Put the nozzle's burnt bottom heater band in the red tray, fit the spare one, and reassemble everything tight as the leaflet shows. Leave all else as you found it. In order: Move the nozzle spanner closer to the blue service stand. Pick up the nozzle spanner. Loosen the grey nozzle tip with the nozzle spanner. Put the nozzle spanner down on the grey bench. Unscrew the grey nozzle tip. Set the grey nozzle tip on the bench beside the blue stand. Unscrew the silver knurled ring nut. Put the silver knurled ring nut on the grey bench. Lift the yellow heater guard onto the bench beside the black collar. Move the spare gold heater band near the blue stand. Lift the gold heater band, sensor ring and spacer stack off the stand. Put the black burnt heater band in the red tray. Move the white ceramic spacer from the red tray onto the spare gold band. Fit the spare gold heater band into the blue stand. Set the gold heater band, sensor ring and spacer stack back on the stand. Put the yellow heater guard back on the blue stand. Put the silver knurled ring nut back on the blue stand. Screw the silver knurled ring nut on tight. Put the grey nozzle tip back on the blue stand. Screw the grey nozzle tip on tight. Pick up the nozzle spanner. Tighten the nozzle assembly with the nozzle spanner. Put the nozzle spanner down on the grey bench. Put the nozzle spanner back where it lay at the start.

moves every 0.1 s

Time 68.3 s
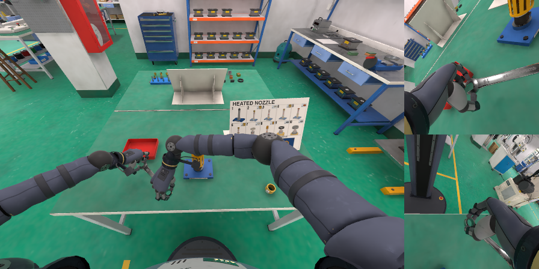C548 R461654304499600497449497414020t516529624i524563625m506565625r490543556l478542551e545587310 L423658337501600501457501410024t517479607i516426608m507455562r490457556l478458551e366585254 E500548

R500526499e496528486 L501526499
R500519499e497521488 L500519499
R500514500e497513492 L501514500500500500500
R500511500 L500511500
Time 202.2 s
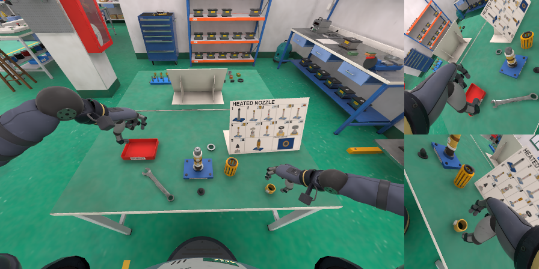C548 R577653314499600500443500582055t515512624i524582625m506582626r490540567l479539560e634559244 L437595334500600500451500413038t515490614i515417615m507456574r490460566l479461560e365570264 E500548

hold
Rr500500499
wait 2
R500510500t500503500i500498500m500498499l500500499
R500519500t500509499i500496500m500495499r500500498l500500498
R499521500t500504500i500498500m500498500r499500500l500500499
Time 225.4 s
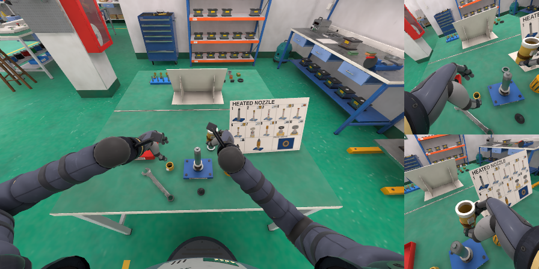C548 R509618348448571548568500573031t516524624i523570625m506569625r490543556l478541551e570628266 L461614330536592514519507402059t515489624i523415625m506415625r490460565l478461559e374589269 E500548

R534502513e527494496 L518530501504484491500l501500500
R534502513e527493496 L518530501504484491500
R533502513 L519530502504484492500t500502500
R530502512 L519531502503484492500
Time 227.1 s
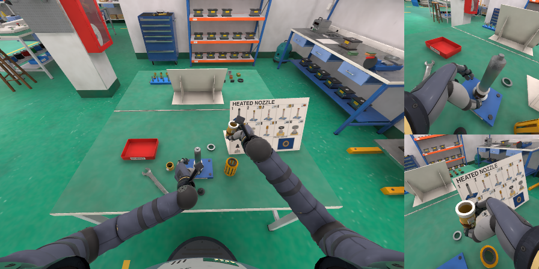C548 R530620356449571548568500573031t515524624i523570625m506569625r490543556l478541551e587623263 L486652334543571556579500439064t515492624i523414625m506414625r490460566l479461559e413629257 E500548

hold
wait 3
L503506505t500497500i500502500m500502500r500500499
L507511509t501489500i500505500m500505500r500500498l500500498
L508512510t500495500i500503500m500502500r500500499l499500500
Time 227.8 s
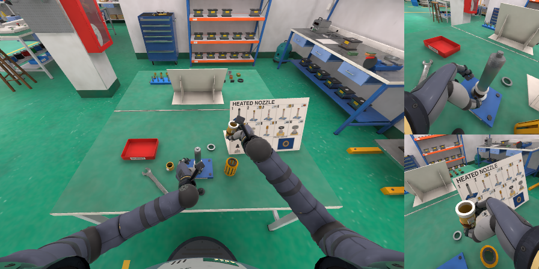C548 R530620356449571548568500573031t515524624i523570625m506569625r490543556l478541551e587623263 L487654336543571556579500439058t515489625i523416625m506416625r490460565l479461559e415629258 E500548

L506510509t500502500i501500500r500500501l500500501
L505509507i500498500m500498500
Rt502526492m500487495 L505508506e505500506
R500499499 L505507506
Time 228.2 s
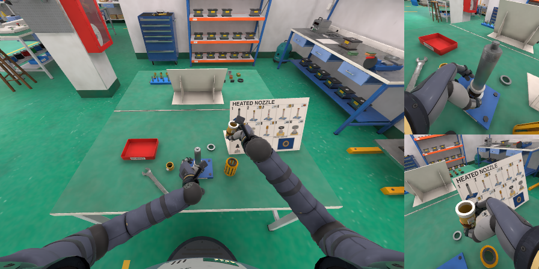C548 R530620356449571548568500573031t515524624i523570625m506569625r490543556l478541551e587623263 L490658339543570556579500439059t515490625i524416625m506416625r490460566l479461560e418629260 E500548

L504506506
L503504503
hold
hold
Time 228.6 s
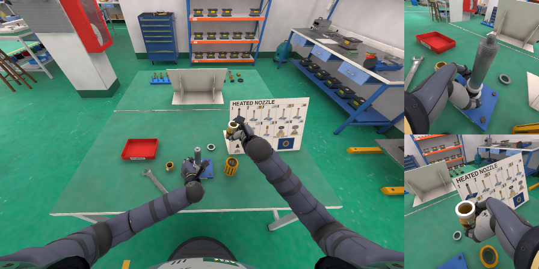C548 R530620356449571548568500573031t515524624i523569625m506569625r490543556l478541551e587623263 L491660341543571556579500439060t515490625i524416625m506416625r490460566l479461560e419629261 E500548

Lt500496500i500504500m500504500
Lt500495500i500505500m500505500
Lt500495500i500505500m500505500
Lt500496500i500505500m500505500
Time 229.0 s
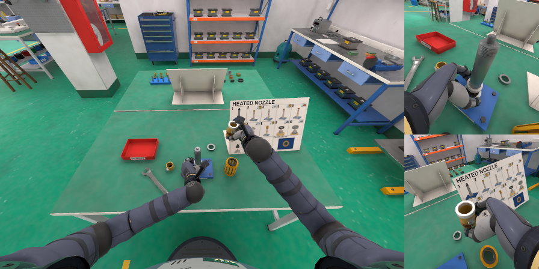C548 R530620356449571548568500573031t515524624i523569625m506569625r490543556l478541551e587623262 L491660341543571556579500439050t515486625i523421625m506421625r490460566l479461560e419629261 E500548

Lt500496500i500505500m500505500
Lt500496500i500505500m500505500
Lt500496500i500505500m500505500
Lt500496500i500505500m500505500
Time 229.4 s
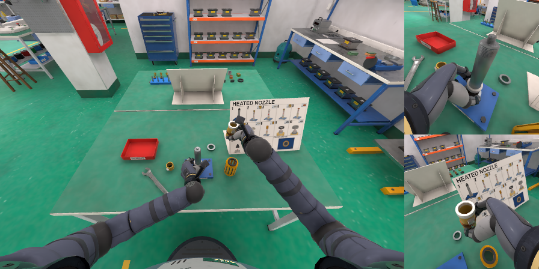C548 R530620356449571548568500573031t515524624i523569625m506569625r490543556l478541551e587623263 L491660341543571556579500439039t515481625i523427625m506427625r490460566l479461560e419629261 E500548

Lt500496500i500505500m500505500
Lt500495500i500505500m500505500
Lt500495500i501500500m500499500
Lt500490498i500504499m500504499r500500499l500500499
L500500500t501480494i499510497m500510496r500500497l500500497
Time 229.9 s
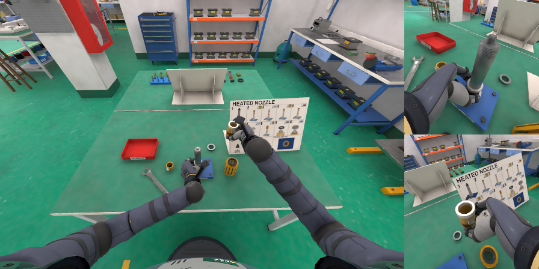C548 R530620356449571548568500573031t515524624i523569625m506569625r490543556l478541551e587623263 L491660341543571556579500439034t515477625i524429626m506429626r490460566l479461560e419629261 E500548

Lt502472491i498515496m499515495l501500497
Lr500500497
Rt504527492 L500497500t503473491i498515496m500515495r500500497l501499497
L500494500r500500497
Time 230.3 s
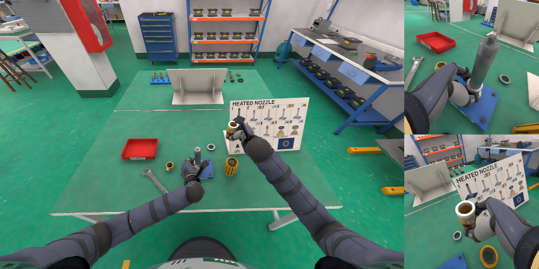C548 R530620356449571548568500573031t515524624i523569625m506569625r490543556l478541551e587623263 L491660341543571556579500439031t515476624i524431625m506430625r490460562l479461556e419629261 E500548

L500486500m500514495r500500497l500500498
L500479500r500500497l500500498
L500472500e499497508
L500467500e500496510
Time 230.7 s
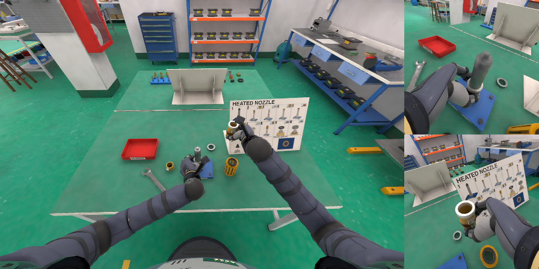C548 R530620356449571548568500573031t515524624i523569625m506569625r490543556l478541551e587623263 L491651341543571556579500439031t515476624i524431625m506430625r491460559l479460553e419629263 E500548

L500467500r500499498l500499498e501496509
L500469500e503497509
L500476499e502498508
L500484500t504472491r499499499l500499499
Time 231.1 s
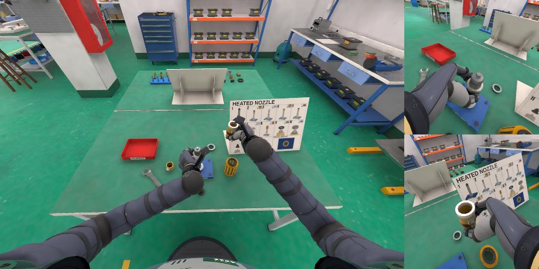C548 R530620356449571548568500573031t515524624i523569625m506569625r490543556l478541551e587623263 L491639341543571556579500439031t515476624i524431625m506430625r491459557l479459551e420627266 E500548

L500492500
hold
Lr500498499
hold
hold
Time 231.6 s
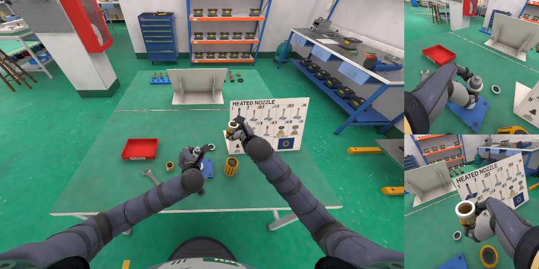C548 R530620356449571548568500573031t515524624i523569625m506569625r490543556l478541551e587623263 L491637341543571556579500439031t515476624i524431625m506430625r490457556l478458551e420627267 E500548

hold
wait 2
L500488500
L500475500
L500466500
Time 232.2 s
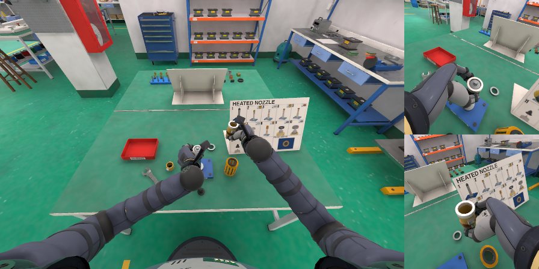C548 R530620356449571548568500573031t515524624i523569625m506569625r490543556l478541551e587623263 L491630341543571556579500439031t515476624i524431625m506431625r490457556l478458551e421627268 E500548

L500464500e507494516
L497467501e505492516
L492474504e500493512
L481492508e486495502
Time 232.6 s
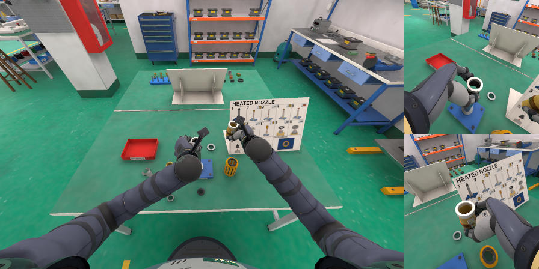C548 R530620356449571548568500573031t515524624i523569625m506569625r490543556l478541551e587623262 L489619341543571556579500439031t516476624i524431625m506431625r490457556l478458551e423624274 E500548

L468509513e471496492
L461518515500499500500e464495486
L460519516e465493485
L461519516e466492485
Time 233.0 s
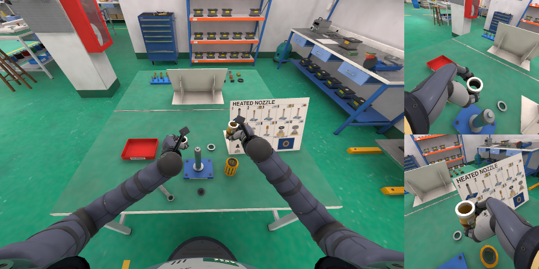C548 R530620356449571548568500573031t515524624i523569625m506569625r490543556l478541551e587623262 L473626349543571556580500440031t516476624i524431625m506431625r490457556l478458551e410622270 E500548

L462518516e468491486
L462518516501499501500e471489487
L461518516
L461518516
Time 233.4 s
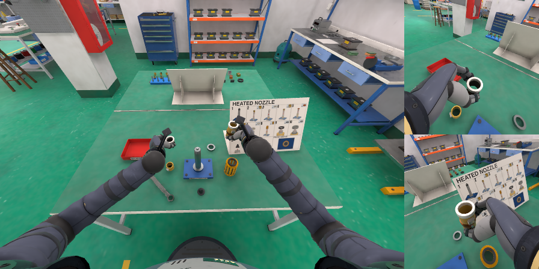C548 R530620356449571548568500573031t515524624i523569625m506569625r490543556l478541551e587623262 L456634356542571557580501440031t516476624i524431625m506431625r490457556l478458551e397618264 E500548

L461519516
L461518516501499500500e480488492
L461518516e482488493
L462518516e485489494
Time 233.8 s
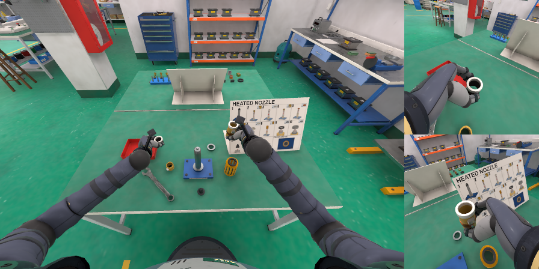C548 R530620356449571548568500573031t515524624i523569625m506569625r490543556l478541551e587623262 L440642363541570558581502441031t516476624i524431625m506431625r490457556l478458551e388613260 E500548

L462518516500499500500e488491496
L461518515e490492497
L462518516500499501500e492493498
L462518515e494493500
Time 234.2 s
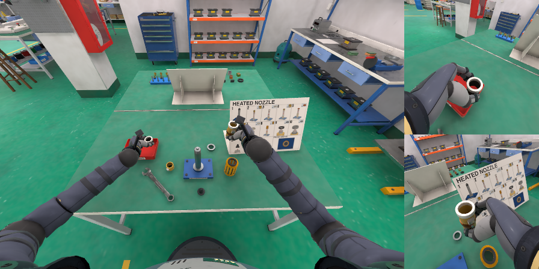C548 R530620356449571548568500573031t515524624i523569625m506569625r490543556l478541551e587623263 L423650370540571558581502442031t516476624i524431625m506431625r490457556l478458551e384609258 E500548

L465516515e496495502
L472515511501499500500e498498502
L481514507
L489512504
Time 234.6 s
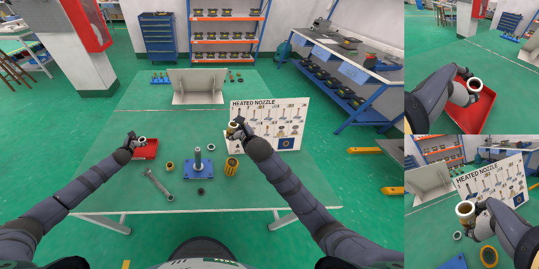C548 R530620356449571548568500573031t515524624i523569625m506569625r490543556l478541551e587623262 L413656375540570559582502442031t516476624i524431625m506431625r490457556l478458551e383608259 E500548

L494510502
L497510501
L498511500
L499511500
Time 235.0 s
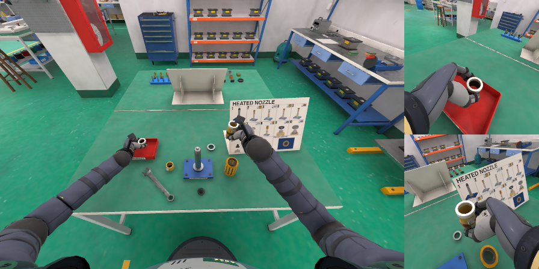C548 R530620356449571548568500573031t515524624i523569625m506569625r490543556l478541551e587623263 L411661376540570559582502442031t516476624i524431625m506431625r490457556l478458551e384610259 E500548

L500512499
L500511500
L500511500t502479494i498512497m500511496
Lt501493499i499504499m500504499
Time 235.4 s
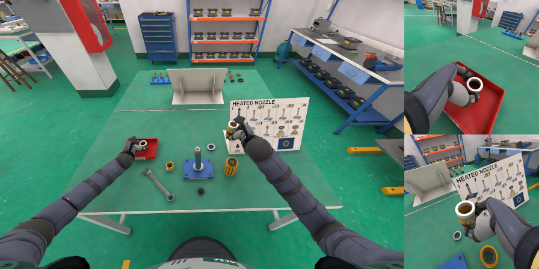C548 R530620356449571548568500573031t515524624i523569625m506569625r490543556l478541551e587623263 L411665376540570559582502442031t516477624i524431625m506431625r490457556l478458551e387612259 E500548

L500502499t500501500i500499500m500499500
Lt500502500i500498500m500498500
Lt500502500i500496500m500497500
Lt500503500i500496500m500496500
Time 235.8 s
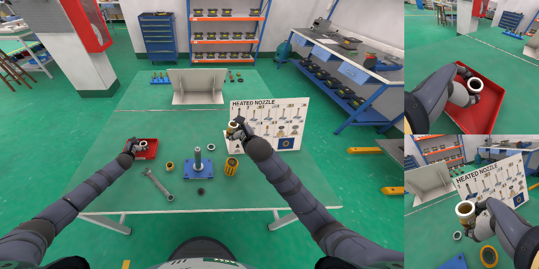C548 R530620356449571548568500573031t515524624i523569625m506569625r490543556l478541551e587623263 L411666376540570559582502442037t516480624i524428625m506428625r490457556l478458551e387612259 E500548

Lt500509500i500490500m500490500r500502504l500501504
Rt505527492i499485496m499486495 Li500492500l500501503
Lr500502507l501502505
Lt500502500l500500503
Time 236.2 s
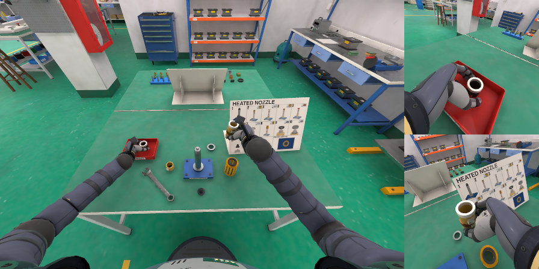C548 R530620356449571548568500573030t517523624i524569625m506567625r490543556l478541551e587623263 L411666375540570559582502442054t515488624i524419625m506419625r490460562l479460555e387612259 E500548

Lr500500504l500500503
Lr500500502l500500502
Rt502528491m500488495 Lt500499500r500500502
Lr500500502l500500501
Ll500500501
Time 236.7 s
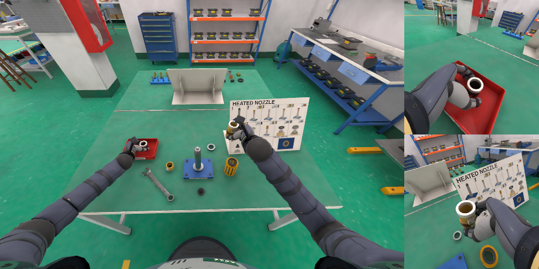C548 R530620356449571548568500573030t517523624i524569625m506567625r490543556l478541551e587623263 L411666375540570559582502442054t515488625i524419625m506418625r490460565l478460558e387612259 E500548

hold
hold
L498488496l501501501
L496477493499500501500e484485497
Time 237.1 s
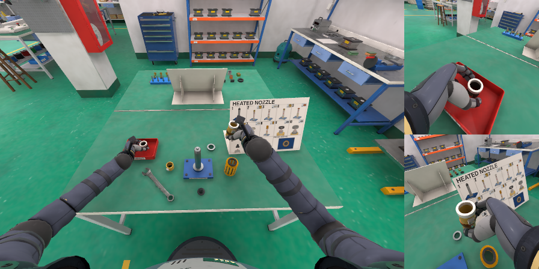C548 R530620356449571548568500573030t516523624i524569625m506567625r490543556l478541551e587623262 L410663374540570559582502442054t515488625i524419625m506418625r490460566l479461559e386611259 E500548

L496475495494499504500
L499481498490497506500t500502500i500498500m500498500
L501486502487496507500
L503490504484496508500
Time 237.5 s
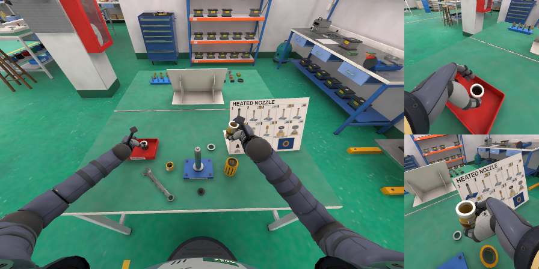C548 R530620356449571548568500573030t516523624i524569625m506567625r490543556l478541551e587623263 L410656374530582549584501446057t515489624i524417625m506417625r490460566l479461559e382605263 E500548

L504491505484496508500
L504491504484496508500
Rt501527491 L503491504484496509500
L503490504484496509500
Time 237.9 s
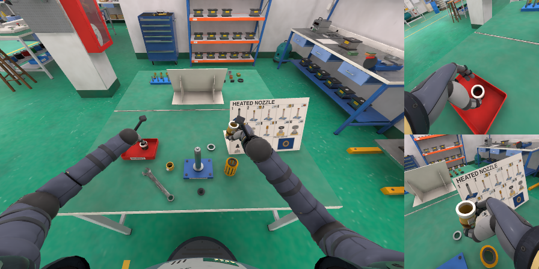C548 R530620356449571548568500573030t515523624i524569625m506568625r490543556l478541551e587623263 L411653375517594530587500451058t515489624i524417625m506417625r490460566l479461559e387603274 E500548

L504491505484496509500
L504492505484496508500
L503492505485496508500e519489528
L503493503487497507500
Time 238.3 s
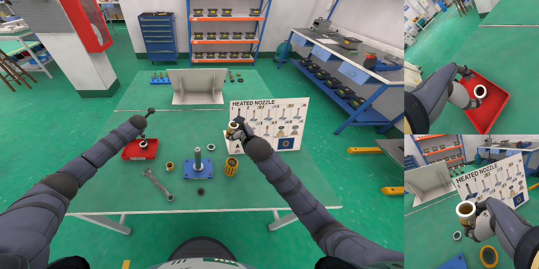C548 R530620356449571548568500573030t515523624i524569625m506568625r490543556l478541551e587623262 L411650376504600508590500456058t515489624i524417625m506417625r490460566l479461559e395600286 E500548

L502494503491498505500
Rt504527492 L501494501493498504500
L500485500
L501478500
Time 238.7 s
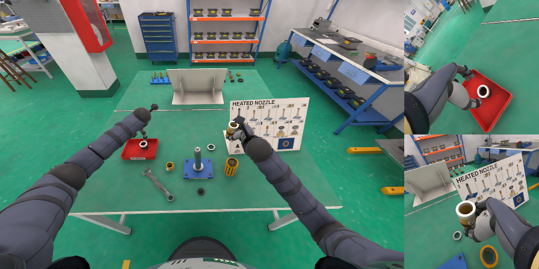C548 R530620356449571548568500573030t515523624i524569625m506568625r490543556l478541551e587623262 L412645376500600500591500458058t515489624i524417625m506417625r490460566l479461559e400597292 E500548

L500486500
L500502500
L500514500
L500518500
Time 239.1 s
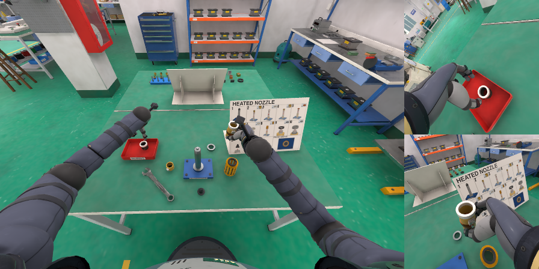C548 R530620356449571548568500573030t515523624i524569625m506568625r490543556l478541551e587623262 L412646376500600500591500458058t515489624i524417625m506417625r490460566l479461559e400597292 E500548

L500512499
hold
L500499500
hold
hold
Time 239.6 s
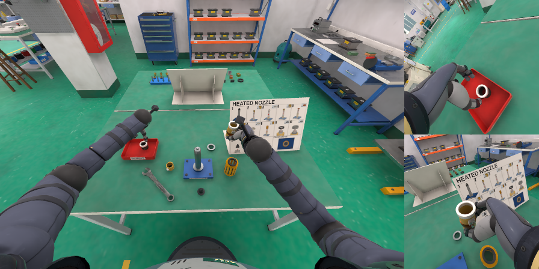C548 R530620356449571548568500573030t515523624i524569625m506568625r490543556l478541551e587623262 L412648376500600500591500458058t515489624i524417625m506417625r490460566l479461559e400598292 E500548

hold
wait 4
L499500499
hold
hold
